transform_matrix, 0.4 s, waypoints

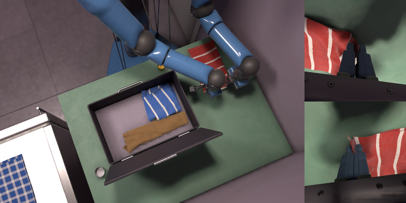R 449 172 45, -2 10 -100, -100 -2 2, 4. L 452 276 46, -2 -10 -99, 100 2 -2, 9. Base. Camera 674 -210 1339, -21 8 -97, 37 93 0
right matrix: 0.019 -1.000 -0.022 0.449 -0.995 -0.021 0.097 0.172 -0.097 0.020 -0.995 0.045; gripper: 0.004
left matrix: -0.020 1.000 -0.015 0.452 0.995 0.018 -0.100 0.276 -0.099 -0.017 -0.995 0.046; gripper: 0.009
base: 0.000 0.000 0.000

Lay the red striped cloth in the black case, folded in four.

right matrix: 0.019 -1.000 -0.023 0.449 -0.995 -0.021 0.095 0.173 -0.096 0.021 -0.995 0.145; gripper: 0.006
left matrix: -0.020 1.000 -0.016 0.453 0.995 0.018 -0.099 0.276 -0.099 -0.018 -0.995 0.144; gripper: 0.005
